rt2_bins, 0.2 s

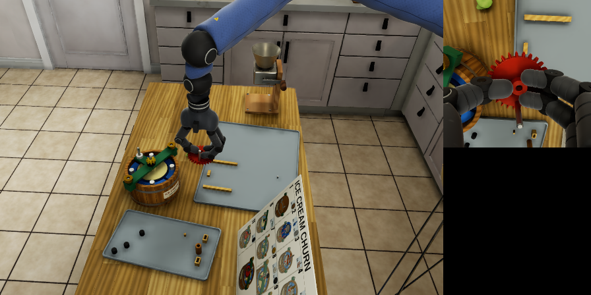R 811 -219 128, -1 1 -100, -100 0 1, 8, tips 0 -17 157, 15 14 160, -15 13 160. Base. Camera 581 627 947, 14 -73 -67, -98 -20 1

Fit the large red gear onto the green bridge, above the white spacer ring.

0 147 132 137 128 128 60 255 128 128 128 128 128 128 128 128 128 128 128 128
